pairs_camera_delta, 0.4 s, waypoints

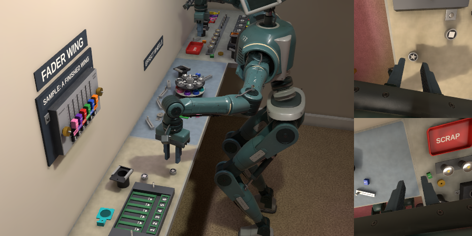R 122 -450 2375, 1 85 52, 23 -51 83, 32. L -15 139 1580, 0 85 53, -87 -26 41, 32. Base. Camera 1885, 0 -85 -53

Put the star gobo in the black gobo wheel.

R: position x=+0 y=+0 z=+0 | L: position x=+1 y=+44 z=+35 | base forward=+0 left=+0 turn_left=+0.0
